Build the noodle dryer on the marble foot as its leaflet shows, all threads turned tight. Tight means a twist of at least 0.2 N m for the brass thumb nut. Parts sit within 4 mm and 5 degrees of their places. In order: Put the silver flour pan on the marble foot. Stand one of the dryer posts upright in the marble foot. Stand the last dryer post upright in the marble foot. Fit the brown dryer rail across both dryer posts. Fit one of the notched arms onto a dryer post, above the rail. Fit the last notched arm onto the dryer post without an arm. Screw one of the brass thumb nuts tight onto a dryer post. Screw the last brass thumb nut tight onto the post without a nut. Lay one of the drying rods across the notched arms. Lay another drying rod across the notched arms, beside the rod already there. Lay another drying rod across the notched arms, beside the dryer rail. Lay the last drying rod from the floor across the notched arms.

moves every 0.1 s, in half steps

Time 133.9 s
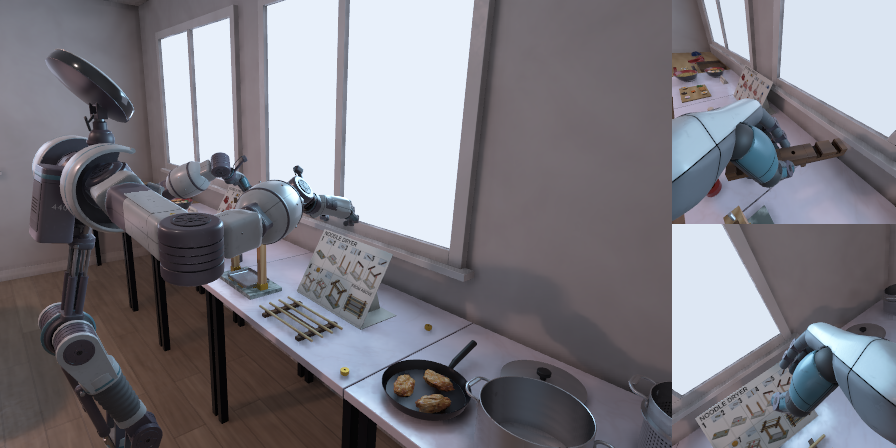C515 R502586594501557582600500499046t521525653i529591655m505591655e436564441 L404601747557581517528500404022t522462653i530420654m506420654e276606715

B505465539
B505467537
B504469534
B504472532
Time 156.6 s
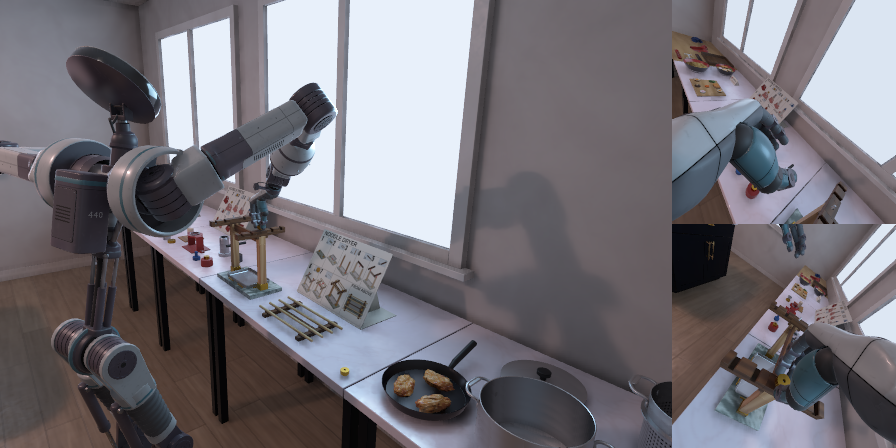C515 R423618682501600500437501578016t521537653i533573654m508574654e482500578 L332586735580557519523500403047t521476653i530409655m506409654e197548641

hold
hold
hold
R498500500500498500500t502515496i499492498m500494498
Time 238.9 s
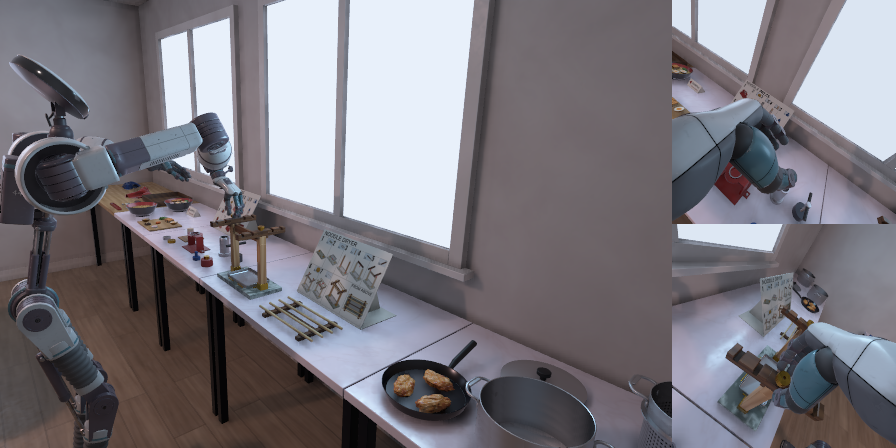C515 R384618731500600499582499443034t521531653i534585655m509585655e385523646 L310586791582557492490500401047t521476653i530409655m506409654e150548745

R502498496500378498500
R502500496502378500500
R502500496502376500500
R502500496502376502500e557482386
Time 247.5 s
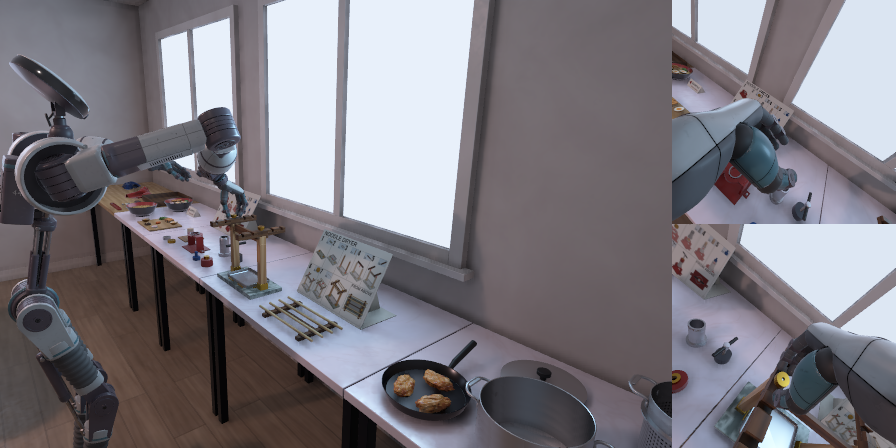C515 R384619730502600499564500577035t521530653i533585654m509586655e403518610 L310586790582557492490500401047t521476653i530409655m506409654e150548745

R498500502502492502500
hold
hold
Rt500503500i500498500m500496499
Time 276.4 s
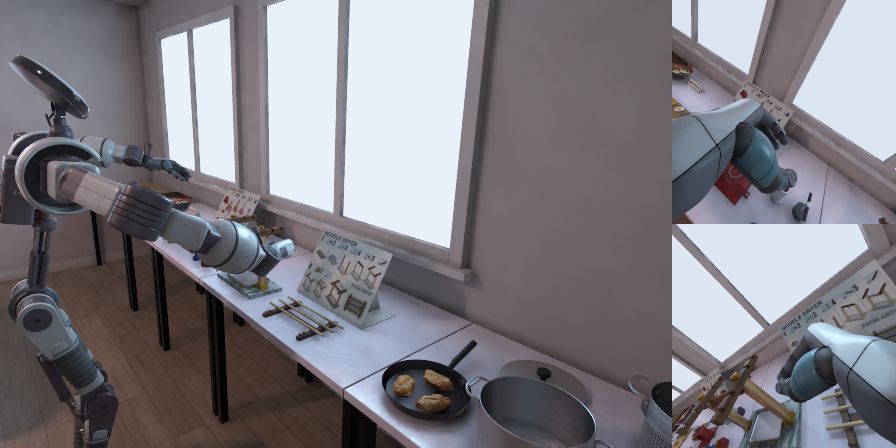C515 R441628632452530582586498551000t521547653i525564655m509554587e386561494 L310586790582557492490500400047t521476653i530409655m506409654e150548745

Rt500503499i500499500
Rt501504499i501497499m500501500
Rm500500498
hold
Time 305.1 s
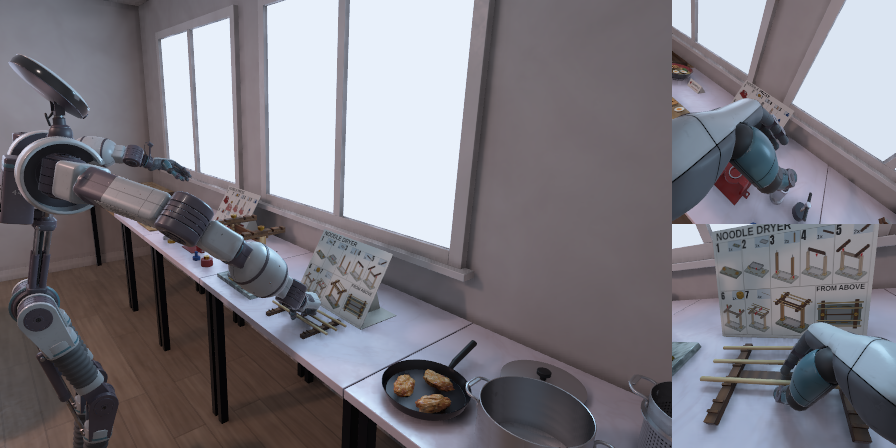C515 R468689619465581548584504555011t521536653i523581655m509554593e402571520 L310586790582557492490500400047t521476653i530409655m506409654e150548745

R502506500
hold
hold
R500502500
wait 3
Rt500505500i500496500
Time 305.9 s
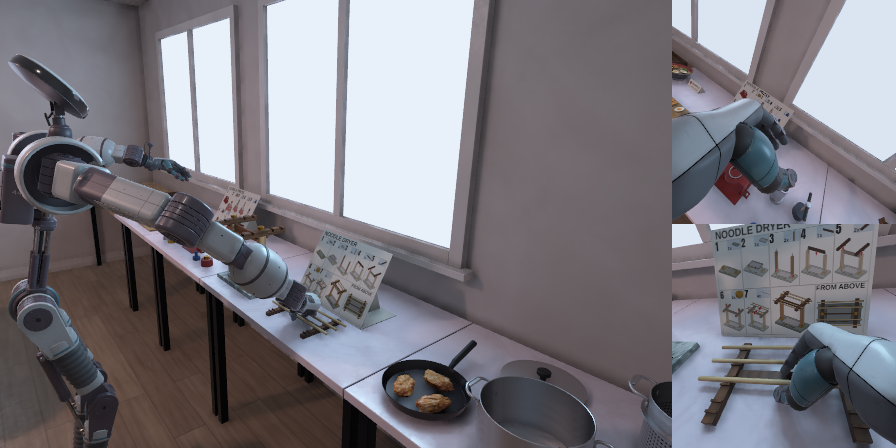C515 R469689619466581548584503554011t521536653i523580655m509554593e402572521 L310586790582557492490500400047t521476653i530409655m506409654e150548745

Rt500506500i500494500
Rt500506500
Rt500505500i501494500
Rt500500499i501494500
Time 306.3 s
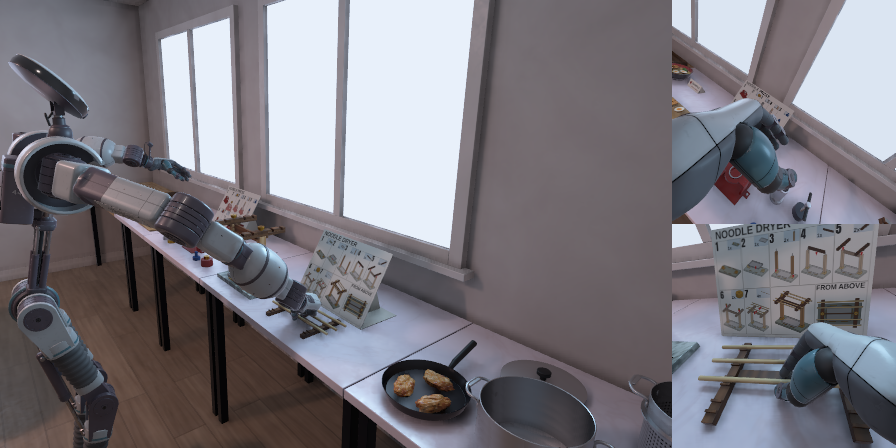C515 R468689619466581548584503554003t521541654i524574655m509554593e402572520 L310586790582557492490500400047t521476653i530409655m506409654e150548745

Ri501494500
Rt500499500i501493500
Rt501504499i501495498
Rt501511498i501490496m500500497
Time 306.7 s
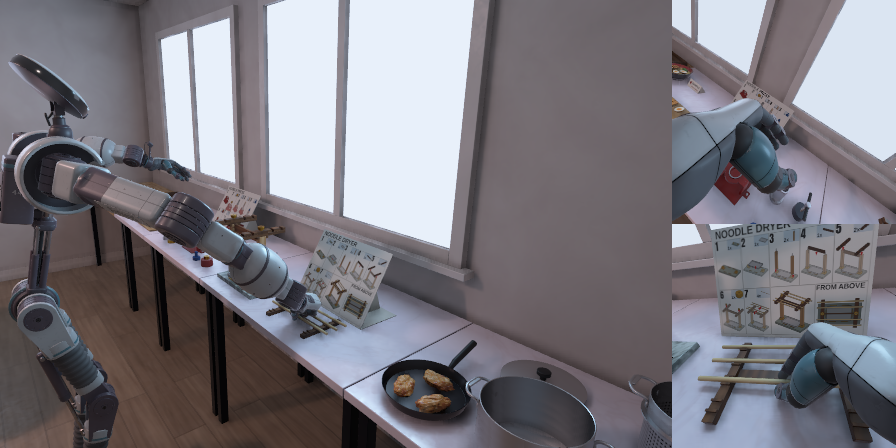C515 R469690619466581548584503554000t521541653i525568656m509554593e402572521 L310586790582557492490500400047t521476653i530409655m506409654e150548745

Rt502518495i503486494m500499496
R500496500t502518494i503484493
R500492500t502518494i503483493m500500496
R500484500m500500496
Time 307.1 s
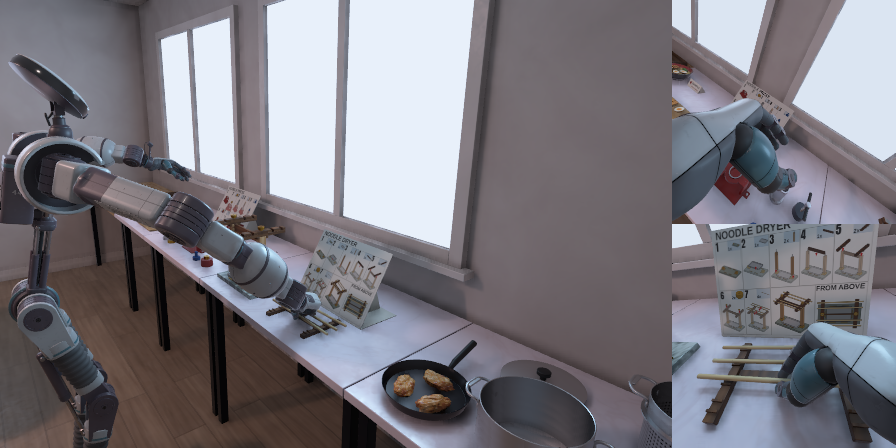C515 R468689619466581548584503554000t521544653i525568655m509553589e402572520 L310586790582557492490500400047t521476653i530409655m506409654e150548745

R500472500m500500496
R504456504502504500500m500500496
R509444509504510498500
R518436516508516495500m500500496
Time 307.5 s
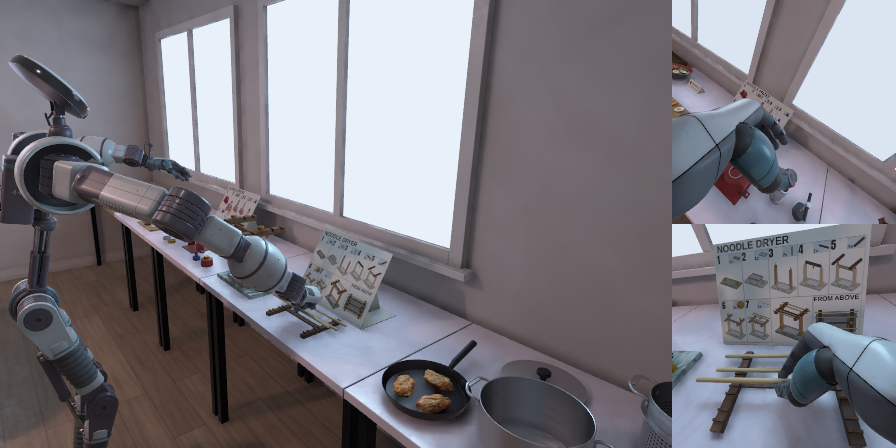C515 R470681620468580550586502552000t520544653i525568655m509554584e401567517 L310586790582557492490500400047t521476653i530409655m506409654e150548745

R523430526511522493500
R528430537513524491500t503517495i503483494m500500497
R527428547513526491500
R526426560511524491500m500501498
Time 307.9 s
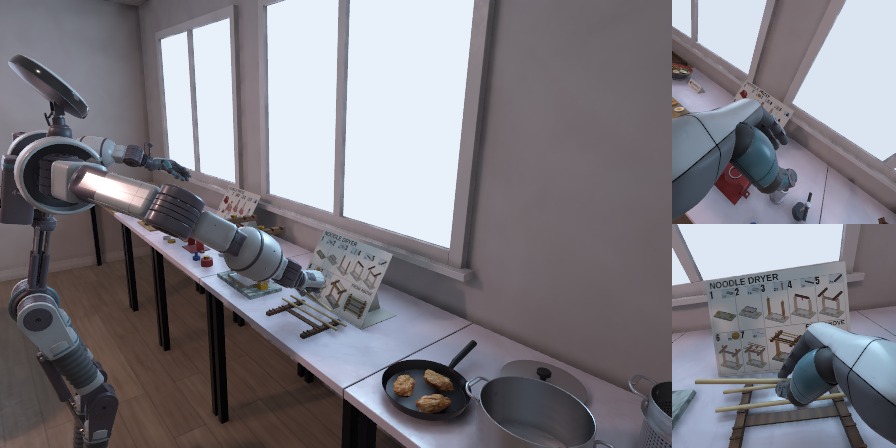C515 R475667627482577561593493537000t521544653i526568655m509554580e399564513 L310586790582557492490500401047t521476653i530409655m506409654e150548745

R521424570511522491500
R514422577509520493500
R504426580508518495500
R499422585508514495500
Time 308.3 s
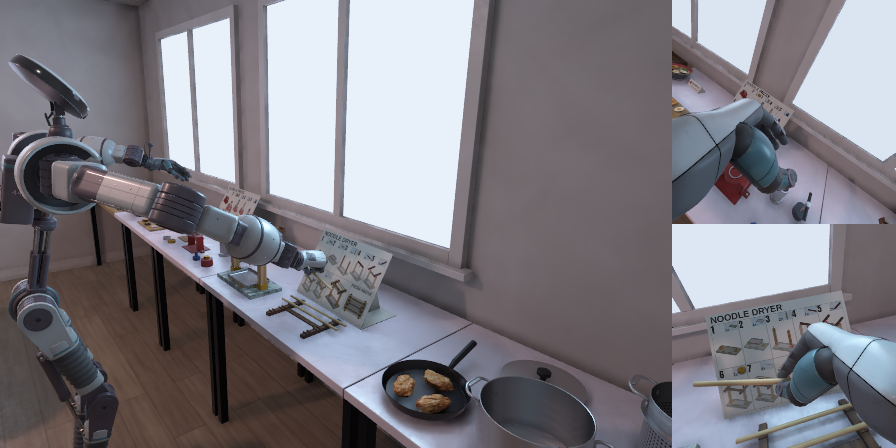C515 R479651642495574567597486522000t521544653i526568655m509555579e401562515 L310586790582557492490500400047t521476653i530409655m506409654e150548745

R493430585506510495500
R485430586504508496500
R479430589504506498500
R473432589502506498500
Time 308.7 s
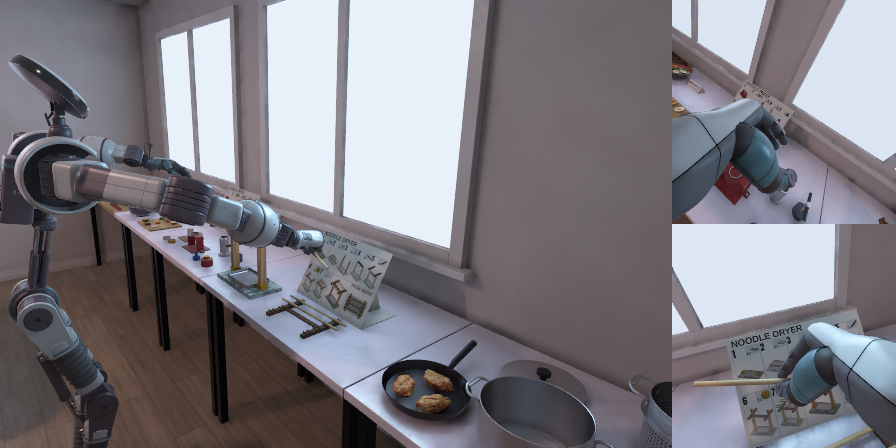C515 R477636660501572570597483516000t521544653i526568655m509555579e404559522 L310586790582557492490500400047t521476653i530409655m506409654e150548745

R467436588t504516495m500501499e521470550
R461438588e521466552
R455442587e519468552
R449448586498498502500e518470554
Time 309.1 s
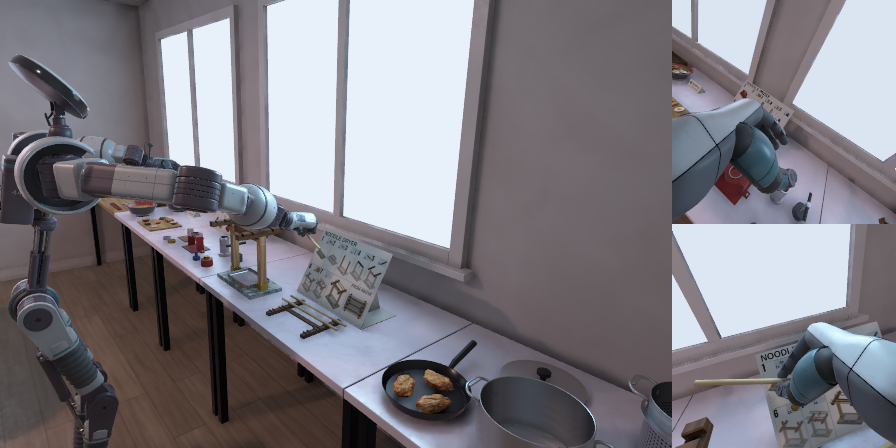C515 R470624678503572570598483514000t521544653i526568655m509556578e409553533 L310586790582557492490500400047t521476653i530409655m506409654e150548745

R445446586498496502500e516466555
R440452583496494502500e514464557
R432460581496492502500e514466559
R428458580496488504500e510462559
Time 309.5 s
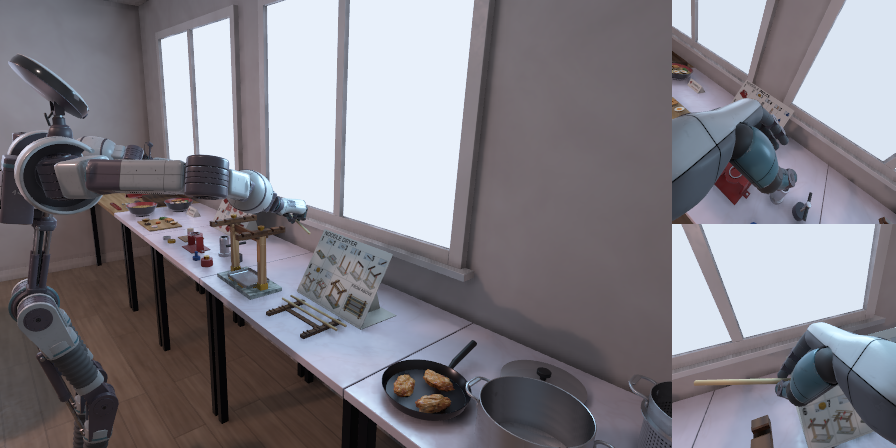C515 R457613695499573569597485518000t521544653i526568655m509556578e412546544 L310586790582557492490500400047t521476653i530409655m506409654e150548745

R423468576492486505500e508460559
R421474572493484507500e506458560
R416488567491482507500e504460562
R420496559489478509500e502458558
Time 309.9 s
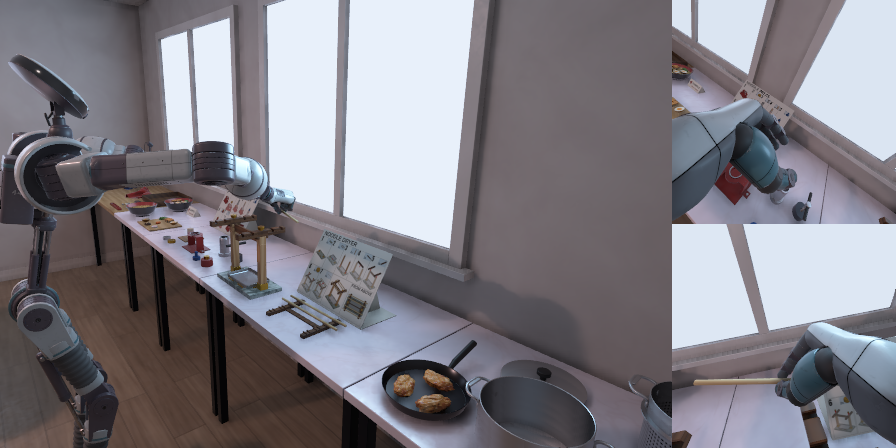C515 R441609710489576564595490529000t521544653i526568655m509556578e413539557 L310586790582557492490500400047t521476653i530409655m506409654e150548745

R423502552487474509500t505517494i502483493e498452559
R432520541487474509500e496458557
R445528530489476509500e495466551
R462532520491480509500e496476541
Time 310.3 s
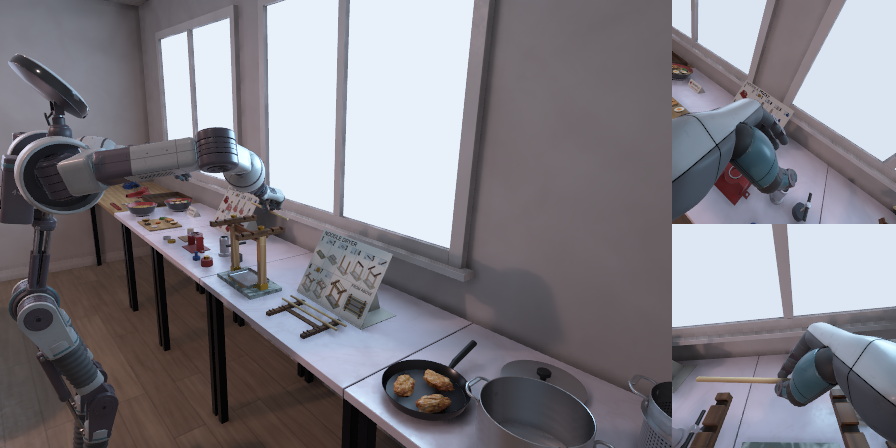C515 R426612718474580554589499545000t522544653i525568655m509556578e412530568 L310586790582557492490500400047t521476653i530409655m506409654e150548745

R475536511493488507500e499492530
R488524505496494502500e500500516
R496514500e501502506
R498510498e502504502
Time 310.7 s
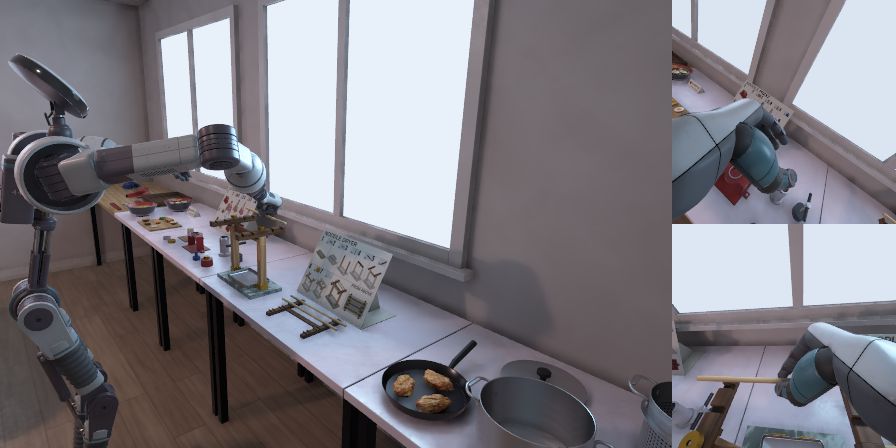C515 R422617720468581550586503550000t522544653i525568655m509556578e412529572 L310586791582557492490500400047t521476653i530409655m506409654e150548745

R498506500e502504500
Re500500498
hold
hold
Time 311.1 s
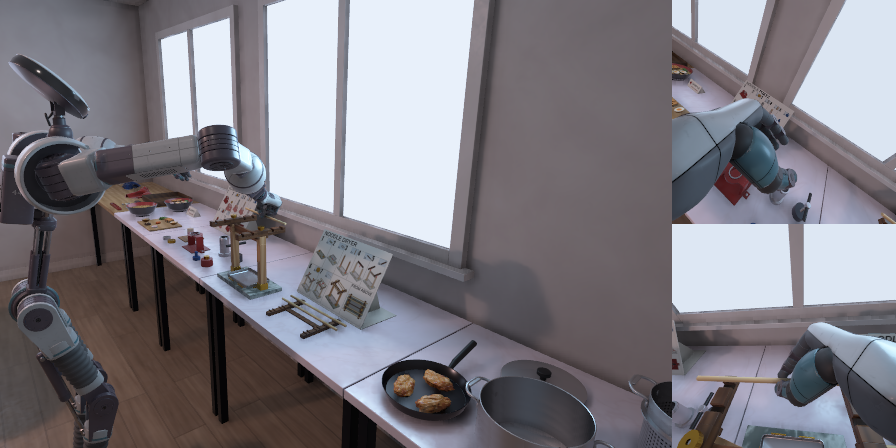C515 R422618720468581550586503551000t522544653i525568655m509556578e413530572 L310586790582557492490500400047t521476653i530409655m506409654e150548745

hold
Ri502484494
hold
hold
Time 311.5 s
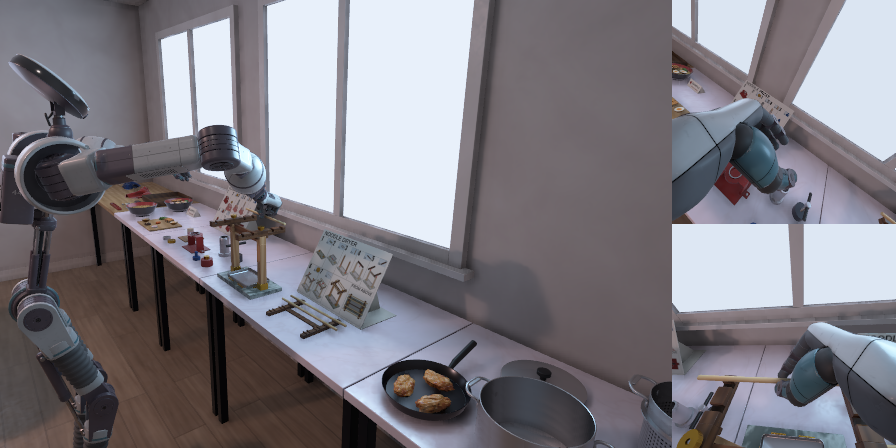C515 R422618720468581550586503551000t522544653i525568655m509556578e413530572 L310586790582557492490500400047t521476653i530409655m506409654e150548745

R500504498
R502508498
R504512498500502500500
R504516498
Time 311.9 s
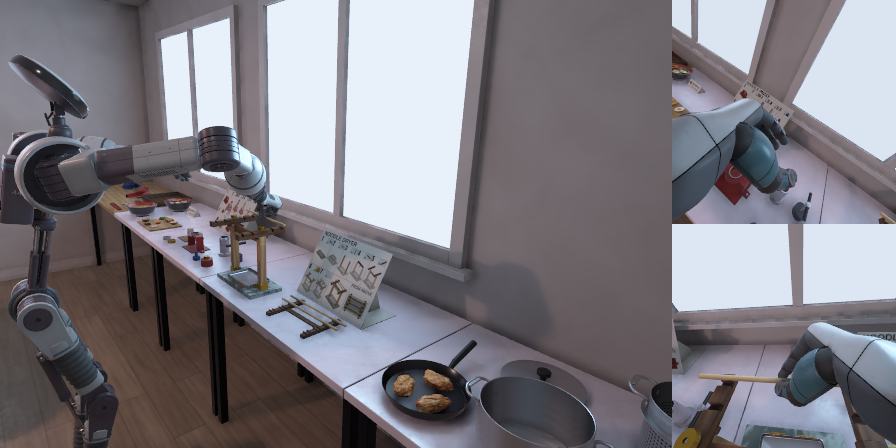C515 R422619719469581550586503550000t522544653i525569655m509556578e413531572 L310586790582557492490500400047t521476653i530409655m506409654e150548745

R502518498
R502518500
R500518500
R500518500
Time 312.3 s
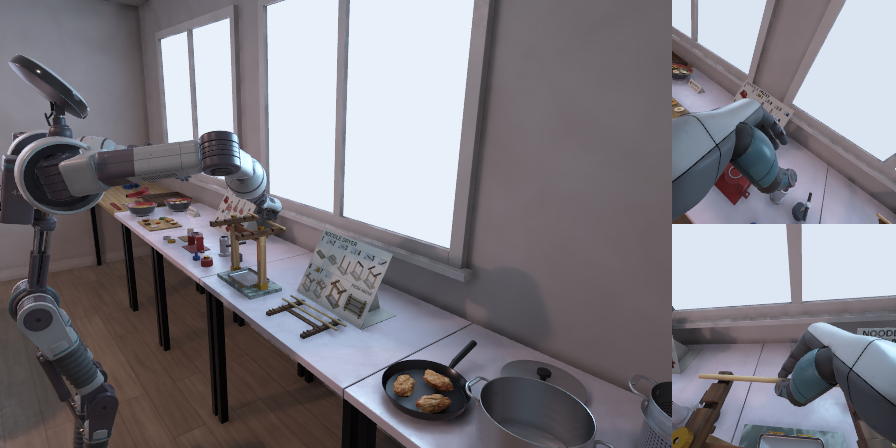C515 R423623719469581550587503550000t522544653i525569655m509556578e413534572 L310586790582557492490500400047t521476653i530409655m506409654e150548745

R500512500e501504506
R502506500
R500504500
hold
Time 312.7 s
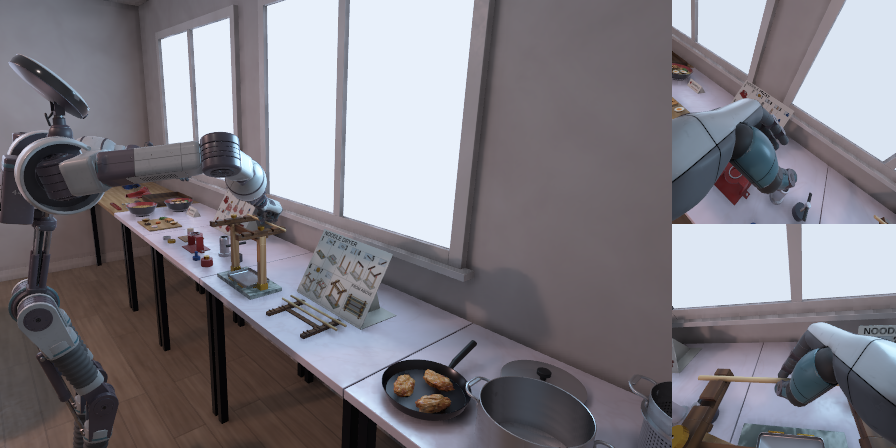C515 R423625719469581550587503550000t522545653i525569655m509556578e414535573 L310586790582557492490500400047t521476653i530409655m506409654e150548745

hold
hold
hold
Rt503516495
hold
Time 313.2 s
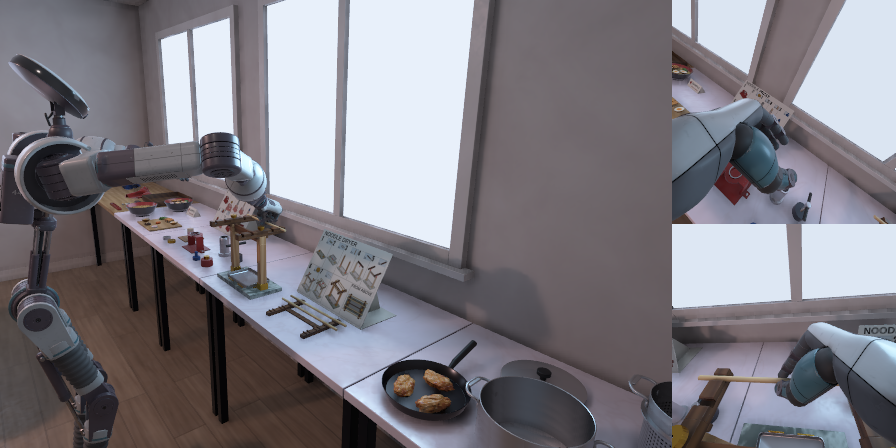C515 R423625719469581550587503550000t522545653i525569655m509556578e414535573 L310586790582557492490500400047t521476653i530409655m506409654e150548745

Rt501508498i501491497
Rt501500500i500500501
R500498500i500501500
R500496500t500499500
